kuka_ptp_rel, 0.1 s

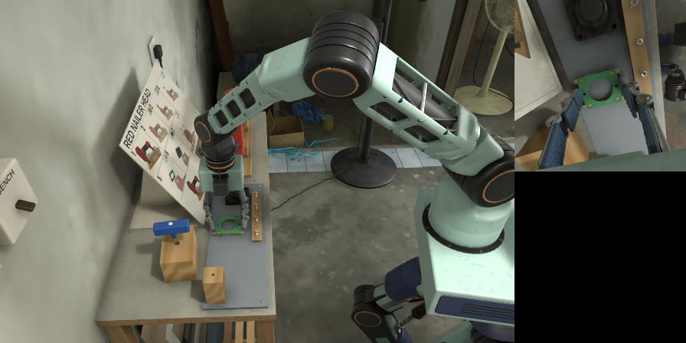R joints -22 46 -38 101 37 47 45, 533 -52 35, 0 0 -100, -98 -20 0, 63. Torso joints 328. Base. Camera 293 633 783, 17 -75 -64, -98 -19 -4

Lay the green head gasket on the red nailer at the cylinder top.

PTP_REL {A1 -0.13, A2 -0.30, A3 -0.19, A4 -0.01, A5 -0.21, A6 0.29, A7 0.14}
GRIP(59.7)
